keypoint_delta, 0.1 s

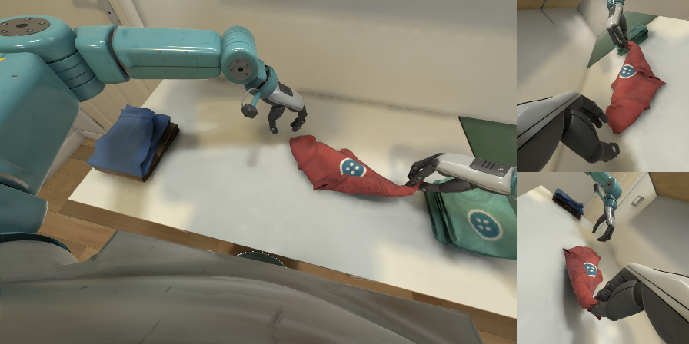R 372 374 169, -10 99 13, -60 -17 78, 0, tips 16 38 125, 21 50 126, 6 49 125. L 74 368 335, 2 100 0, -98 2 -21, 40, tips 15 -19 124, 21 -74 125, 4 -74 125. Base. Head 12 62. Camera 452, 0 88 47, 100 0 0

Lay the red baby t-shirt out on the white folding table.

R500500500t504538481i497476488m499490495 L514521499504500505505498499t500499500i500500500m500500500 B500500500
